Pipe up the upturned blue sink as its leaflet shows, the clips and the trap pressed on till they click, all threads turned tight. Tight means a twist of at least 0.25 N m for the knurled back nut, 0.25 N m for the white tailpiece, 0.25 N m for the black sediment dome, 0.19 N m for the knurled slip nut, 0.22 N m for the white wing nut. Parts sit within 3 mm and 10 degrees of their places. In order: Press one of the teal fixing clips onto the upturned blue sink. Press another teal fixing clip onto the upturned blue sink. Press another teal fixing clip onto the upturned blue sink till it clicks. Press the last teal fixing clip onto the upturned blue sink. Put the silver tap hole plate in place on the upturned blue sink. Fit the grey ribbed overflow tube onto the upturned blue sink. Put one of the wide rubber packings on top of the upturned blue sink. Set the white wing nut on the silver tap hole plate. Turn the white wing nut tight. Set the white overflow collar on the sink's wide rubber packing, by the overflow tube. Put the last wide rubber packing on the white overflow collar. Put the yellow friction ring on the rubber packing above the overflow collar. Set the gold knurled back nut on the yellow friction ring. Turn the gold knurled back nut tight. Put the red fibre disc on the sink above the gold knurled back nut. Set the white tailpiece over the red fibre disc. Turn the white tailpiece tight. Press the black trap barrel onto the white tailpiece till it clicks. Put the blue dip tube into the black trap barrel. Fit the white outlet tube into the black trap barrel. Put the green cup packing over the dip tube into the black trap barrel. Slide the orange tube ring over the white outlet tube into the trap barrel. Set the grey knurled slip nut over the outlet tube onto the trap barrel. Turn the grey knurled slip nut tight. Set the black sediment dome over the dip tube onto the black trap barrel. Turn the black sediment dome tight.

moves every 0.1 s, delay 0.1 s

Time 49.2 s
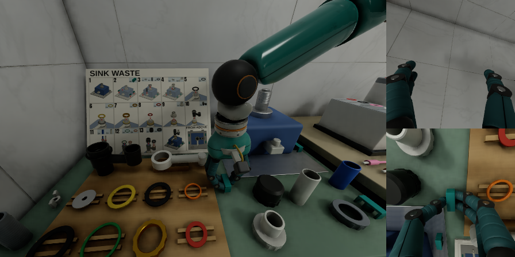C529 R522568305506600500401506491009t500486645i512512646m488513647e583474321 L466344280424509564521597511126t500575645i512426647m488426647e497412241 E473529

R500505501
R500505501
R500500500
hold
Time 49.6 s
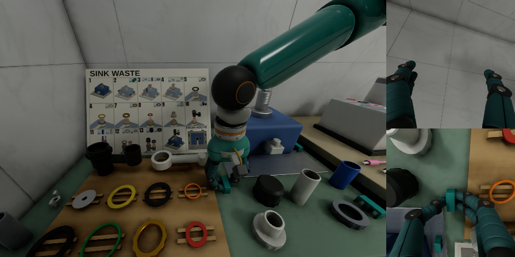C529 R522569305506600500401506491009t500486645i512512646m488513646e583475321 L465344280424509564521597511126t500575645i512426647m488426647e497412241 E473529

hold
hold
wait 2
Rt500509497i500492497
Rt500504499i500496499m500497499
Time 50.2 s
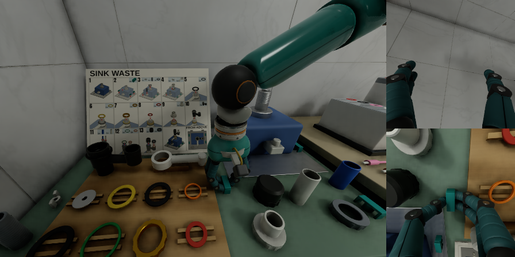C529 R522569305506600500401506491009t500486645i512512646m488513646e583475321 L466344280424509564521597511126t500575645i512426647m488426647e497412241 E473529

Rt500499500i500501500m500501500
Rt500499500i500502500m500502500
Rt500498500i500503500m500503500
Rt500497500i500504500m500504500
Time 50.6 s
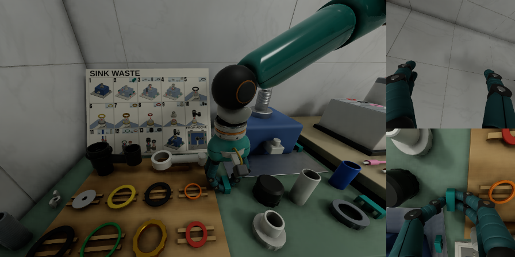C529 R522569305506600500401506491013t500484645i512514647m488515647e583475320 L466344280424509564521597511126t500575645i512426647m488426647e497412241 E473529

Rt500494500i500507500m500506500
hold
hold
hold
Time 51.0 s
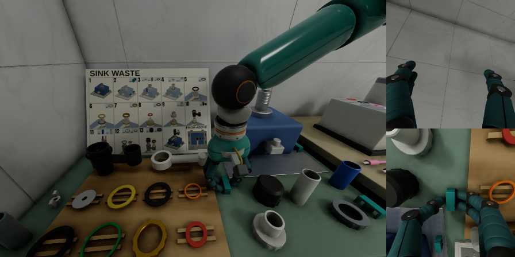C529 R522569305506600500401506491024t500479646i512520647m488520647e583475320 L466344280424509564521597511126t500575645i512426647m488426647e497412241 E473529

hold
R500497500501501500500
R500493500501503500500t500499500i500501500m500501500
R501489500500508500500t500491500i500509500m500509500
R501487500500514501500t500486500i500514500m500514500
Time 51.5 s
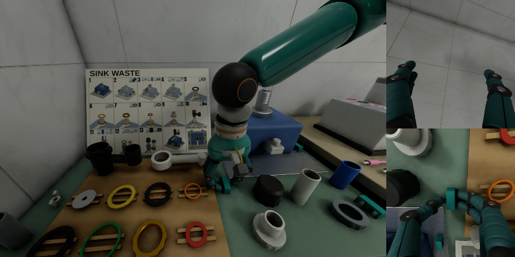C529 R522567305506600501400506495027t500477646i512522647m488522647e584473320 L466344280424509564521597511126t500575645i512426647m488426647e497412241 E473529

R501488500501521501500
R501491500502528501500
R501494500502532501500
R500495500502533502500
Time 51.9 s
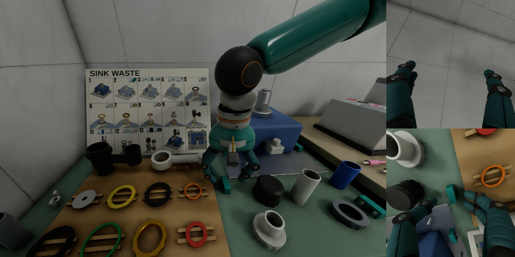C529 R522562305505600500405504530053t500465646i512534647m488534647e587473319 L465344280424509564521597511126t500575645i512426647m488426647e497412241 E473529

R501495500501533502500e506499498
R501495500501534501500e505497499
R501495500501534501500
R501495500501533501500
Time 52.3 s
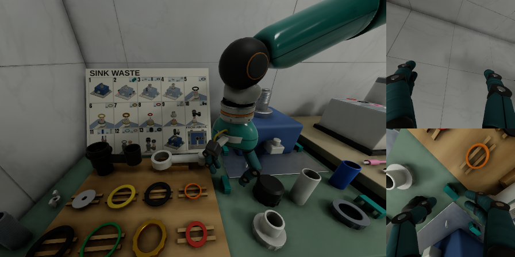C529 R522559305503600500431502572054t500464646i512535647m488535647e589472319 L466344280424509564521597511126t500575645i512426647m488426647e497412241 E473529

R501495500501533501500
R501495500501534502500
R501495500501532502500
R501495500500529501500
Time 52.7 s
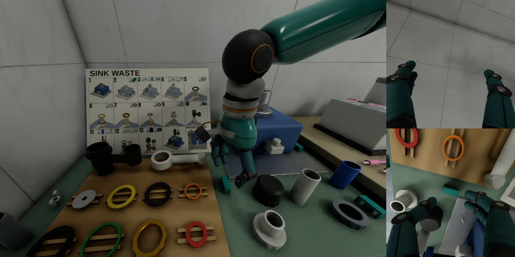C529 R523557305501600500475500597054t500464646i512535647m488535647e592473317 L465344280424509564521597511126t500575645i512426647m488426647e497412241 E473529

R500496499500522501500
R500498499500515501500
R501499500500508500500
R501500500500503500500
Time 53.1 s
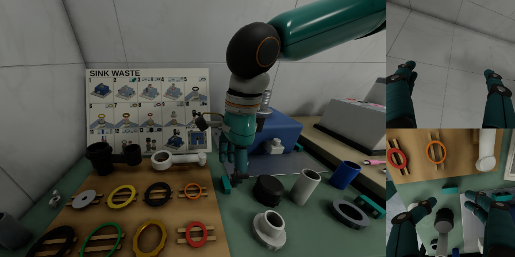C529 R523556305500600500504500600054t500464646i512535647m488535647e593473317 L466344280424509564521597511126t500575645i512426647m488426647e497412241 E473529

hold
hold
hold
R499503500
R499508500500501500500
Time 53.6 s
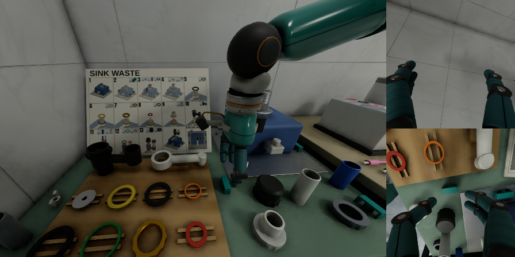C529 R523556305500600500505500600054t500464646i512535647m488535647e593474317 L466344280424509564521597511126t500575645i512426647m488426647e497412241 E473529

R500515499500501499500e495506501
R500519499
R499519499
R500518499
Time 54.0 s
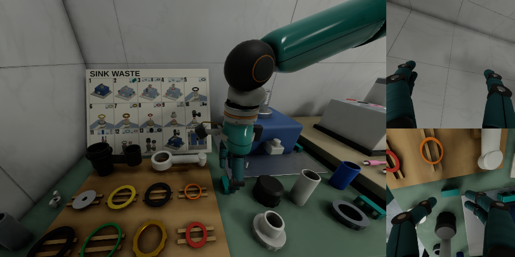C529 R523563305501600500506500600054t500464646i512535647m488535647e591478317 L465344280424509564521597511126t500575645i512426647m488426647e497413241 E473529

R500512500
R500506500
hold
hold
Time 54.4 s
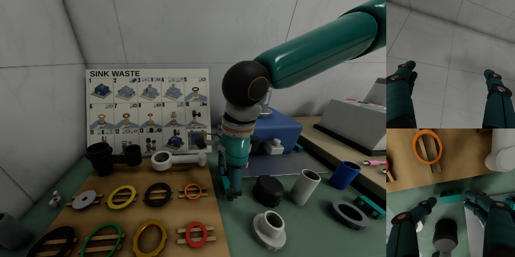C529 R523568304501600500506500600054t500464646i512535647m488535647e591480317 L466344280424509564521597511126t500575645i512426647m488426647e497413241 E473529

R500500500t500504500i500496500m500496500
Rt500512500i500488500m500488500
Rt500512500i500488500m500488500
Rt500512500i500488500m500488500
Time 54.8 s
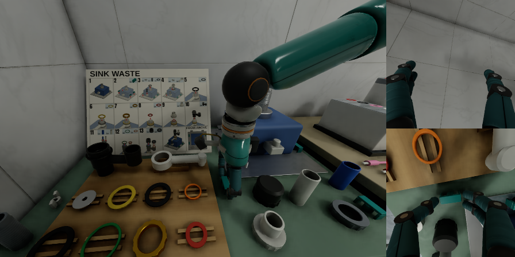C529 R523568304500600500506500600036t500473646i512527647m488526647e591480317 L466344280424509564521597511126t500575645i512426647m488426647e497413241 E473529

Rt500504499i500497499m500497499
Rt500515495i500488496m500491497
Rt500525488i500479492m500485493
Rt500527487i500475491m500483493
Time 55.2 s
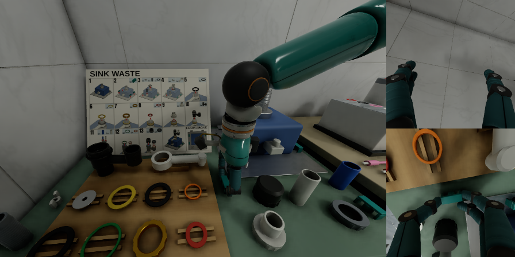C529 R523568305500600500506500600026t500478645i512528647m488515644e591480317 L466345280424509564521597511126t500575645i512426647m488426647e497413241 E473529

Rt500526488i500469489m500486495
Rt500522491i500466488m500493498
hold
Ri500464487m500499500
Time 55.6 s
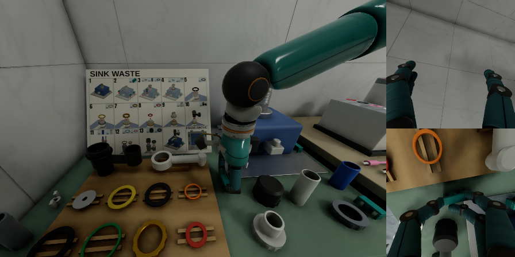C529 R523568304500600500506500600018t500482643i512531647m488503639e591480317 L466345280424509564521597511126t500575645i512426647m488426647e497413241 E473529

hold
R500500500
R500496500
R500490500
R500478500500501500500
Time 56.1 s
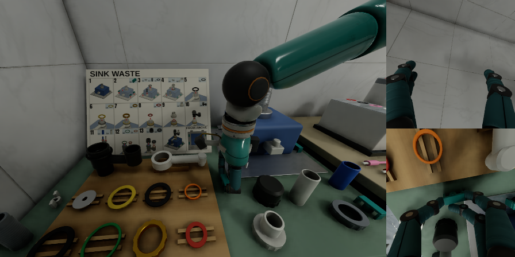C529 R523566305500600500506500600018t500482643i512531647m488502639e591479317 L466345280424509564521597511126t500575645i512426647m488426647e497413241 E473529

R500467500
R500456500
R501451500e507468500
R507453504
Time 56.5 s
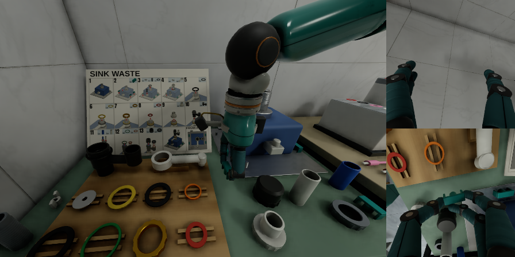C529 R523550304500600500507500600018t500482643i512531647m488502639e594468317 L466344280424509564521597511126t500575645i512426647m488426647e497413241 E473529

R516460509
R529472516500501500500
R541483522
R550491526500502499500
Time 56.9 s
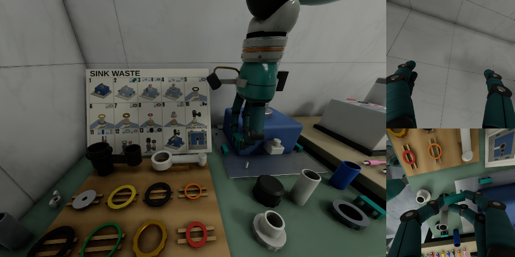C529 R532535310500600501508499600018t500482643i512531647m488502639e607456308 L466344280424509564521597511126t500575645i512426647m488426647e497412241 E473529

R554495530
R554496531500502499500t500520491i500463486m500499499
R554496532
R550496536500501500500
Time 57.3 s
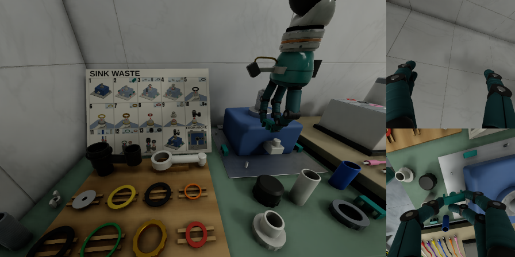C529 R555532323501600501510499599018t500482643i512531647m488502639e621447293 L465344280424509564521597511126t500575645i512426647m488426647e497412241 E473529

R545496541500502500500
R540496547
R536496550501501499500
R534497552501502499500
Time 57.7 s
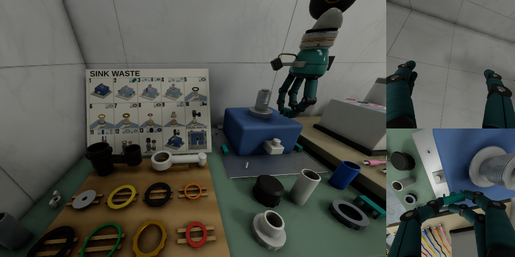C529 R575531342501600501513499599018t500482643i512531647m488502639e622446291 L465344280424509564521597511126t500575645i512426647m488426647e497412241 E473529

R532497552
R530501549501501499500
R527506543501501499500e487513519
R519514531e487511516
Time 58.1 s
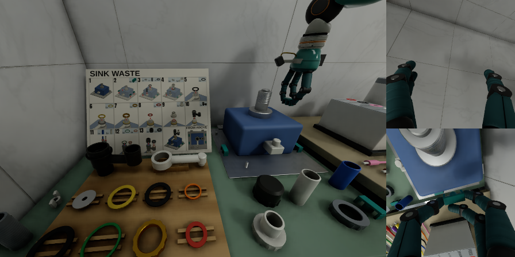C529 R589531364501600501515499599018t500482643i512531647m488502639e617452299 L466344280424509564521597510126t500575645i512426647m488426647e497412241 E473529

R511520520501501499500
R505522509t500520492i500463485
R502515503501500500500
R500508500
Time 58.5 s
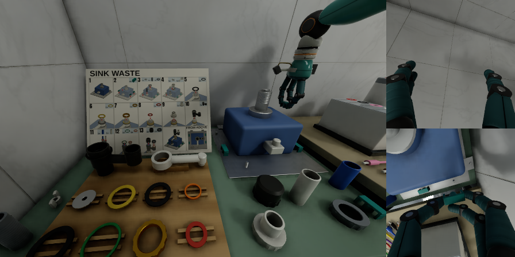C529 R593539371502600501516498599018t500481644i512530647m488502639e614456303 L466344280424509564521597511126t500575645i512426647m488426647e497412241 E473529

hold
hold
hold
hold
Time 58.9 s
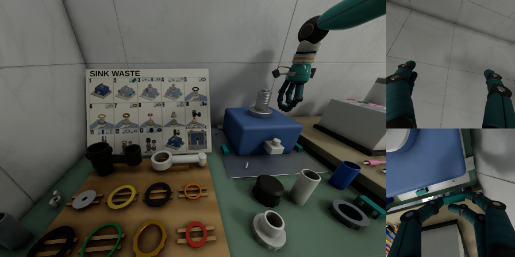C529 R593540371502600502516498599018t500481644i512530647m488502639e614456303 L465344280424509564521597511126t500575645i512426647m488426647e497412241 E473529

hold
R500507501
R500515503501499500500
R500525504501498499500
R500531504501498499500
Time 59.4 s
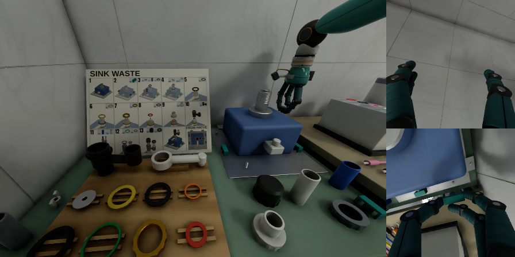C529 R593544372502600503515497599018t500481644i512530647m488502639e613459304 L466344280424509564521597511126t500575645i512426647m488426647e497412241 E473529

R500533502
R500530502
R500522501
R500514500
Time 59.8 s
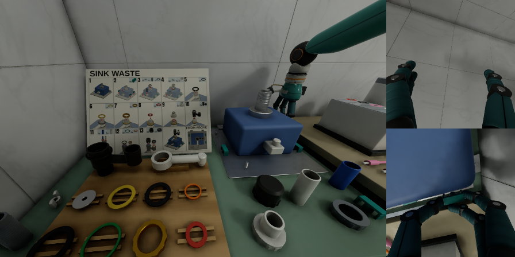C529 R593558373503600503513497599018t500481644i512530647m488502639e610466307 L466344280424509564521597511126t500575645i512426647m488426647e497412241 E473529

R500507500
hold
hold
hold
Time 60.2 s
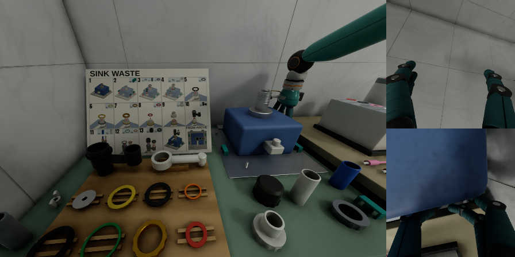C529 R593561373503600503514496599018t500481644i512530647m488502639e610467307 L466344280424509564521597511126t500575645i512426647m488426647e497412241 E473529

R500501500
R500503500
R500505500
R500505500
R500504500
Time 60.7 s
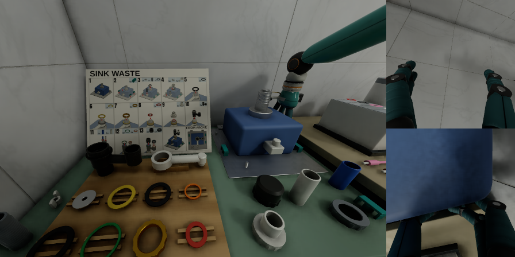C529 R593562373503600503514497599018t500481644i512530647m488502639e610468307 L466344280424509564521597511126t500575645i512426647m488426647e497412241 E473529

R500504500
R499505500
R499506500
R500506500t500520493
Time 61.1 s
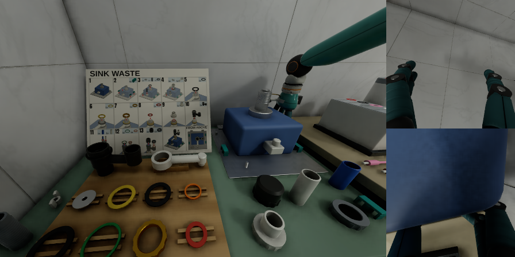C529 R593565373503600503514496599018t500481644i512530647m488502639e609470308 L466344280424509564521597511126t500575645i512426647m488426647e497412241 E473529

R500506500
R500506500
R500505500i500465486m500501501
R500503500
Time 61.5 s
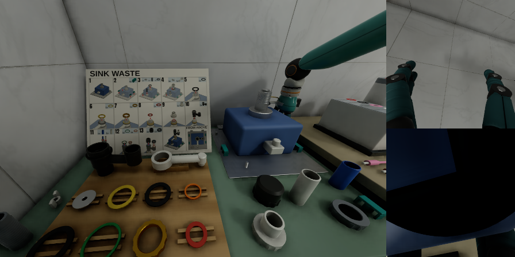C529 R593567373503600503514496599019t500480645i512529647m488502639e608471308 L466344280424509564521597511126t500575645i512426647m488426647e497412241 E473529

hold
Rt500521491m500499500
hold
R500502500
R500504500
R500506500
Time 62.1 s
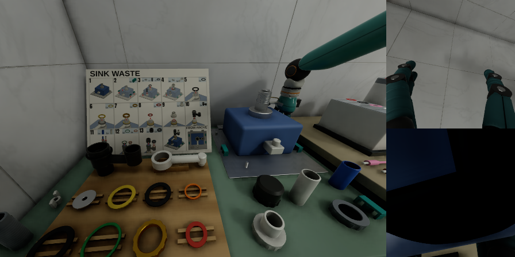C529 R593567373503600503514496599018t500480645i512529647m488502639e608471308 L465344280424509564521597511126t500575645i512426647m488426647e497412241 E473529

R500509499
R500511499
R500512500
R500514500t500526487i500471492m500501501e495505503
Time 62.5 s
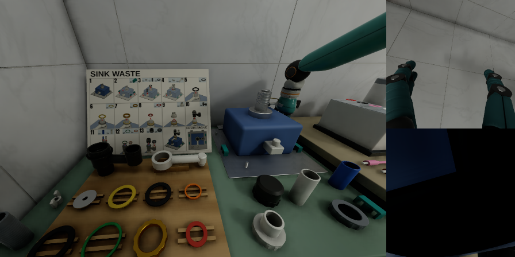C529 R593568373502600504514496599018t500480645i512529646m488501639e608472308 L465344279424509564521597511126t500575645i512426647m488426647e497413241 E473529

hold
hold
R500513500
hold
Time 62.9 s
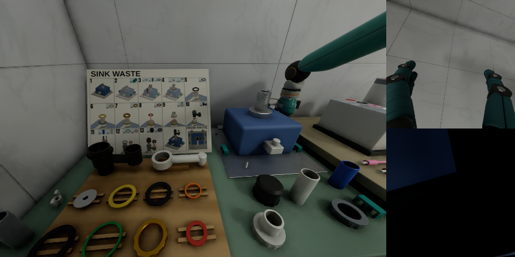C529 R593568373502600504514495599018t500481644i512530646m488502640e608471309 L465344280424509564521597511126t500575645i512426647m488426647e497413242 E473529

R500512501
R500505501
R500497501t500519492i500475494
R500496501t500508497i500490498
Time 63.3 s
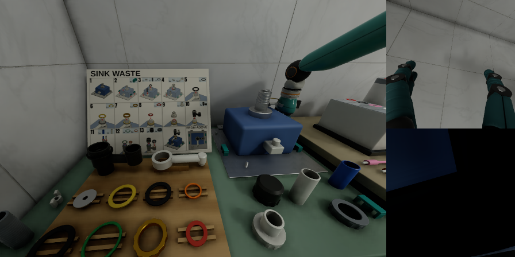C529 R593567373502600504513496599018t500481644i512531647m488503640e609471309 L466344280424509564521597510126t500575645i512426647m488426647e497412241 E473529

Rt500499500i500499500
Rt500499500i500501500m500502500
Rt500498499i500503499m500504500
Rt500497499i500504499m500505500
